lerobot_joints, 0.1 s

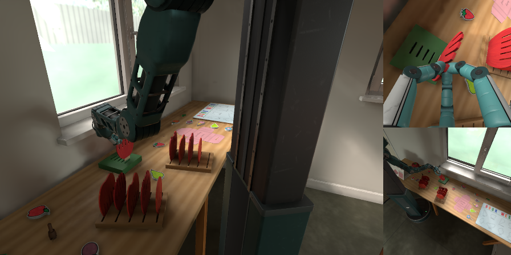R joints 56 23 65 -15 -36 146, 304 -521 929, -32 -56 -77, -87 50 0, 0, tips 0 -11 153, 6 4 150, -5 3 150. Torso joints 812. Base. Camera 122 406 1353, -15 -91 -38, -99 16 1
{"j1.pos": 56.4, "j2.pos": 23.4, "j3.pos": 65.3, "j4.pos": -14.9, "j5.pos": -36.2, "j6.pos": 145.9, "grip.pos": 0, "thumb_x.pos": 0.0, "thumb_y.pos": -11.2, "thumb_z.pos": 152.7, "index_x.pos": 6.5, "index_y.pos": 3.7, "index_z.pos": 150.3, "middle_x.pos": -5.5, "middle_y.pos": 3.2, "middle_z.pos": 149.5, "t1.pos": 811.9, "forward.pos": 0.0, "left.pos": 0.0, "turn_left.pos": 0.0}

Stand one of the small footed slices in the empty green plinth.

{"j1.pos": 56.4, "j2.pos": 23.5, "j3.pos": 64.7, "j4.pos": -15.0, "j5.pos": -35.6, "j6.pos": 146.0, "grip.pos": 4, "thumb_x.pos": -2.0, "thumb_y.pos": 13.9, "thumb_z.pos": 137.6, "index_x.pos": 2.4, "index_y.pos": -7.3, "index_z.pos": 146.2, "middle_x.pos": 12.4, "middle_y.pos": -15.8, "middle_z.pos": 130.6, "t1.pos": 811.9, "forward.pos": 0.0, "left.pos": 0.0, "turn_left.pos": 0.0}
